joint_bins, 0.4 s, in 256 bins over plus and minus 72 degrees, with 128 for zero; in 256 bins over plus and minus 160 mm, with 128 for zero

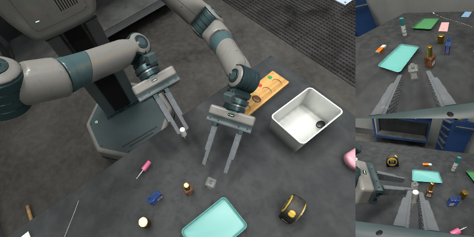R joints 90 -8 -116 104 -149 96 -55, 625 141 141, 86 -1 -51, -1 -100 -1, 14. L joints 32 31 -25 86 78 -56 136, 743 178 55, 49 -71 -50, -82 -57 0, 55. Torso joints 720. Camera 920 53 724, -49 14 -86, 50 85 -14

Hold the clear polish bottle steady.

128 128 127 128 127 128 128 19 128 128 128 128 128 128 128 109 128
